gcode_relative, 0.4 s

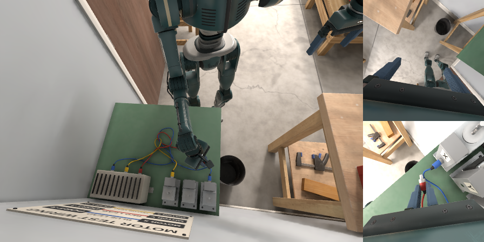R 602 -207 67, 25 25 -94, 70 -72 -1, 15. L 374 283 371, 0 0 -100, 0 -100 0, 110. Base. Camera 718 -259 838, -41 0 -91, 22 97 -10

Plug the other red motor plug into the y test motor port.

T1 G91 G1 X-5.1 Y-33.0 Z0.7 A-0.2 B0.2 C-32.8 S0.5
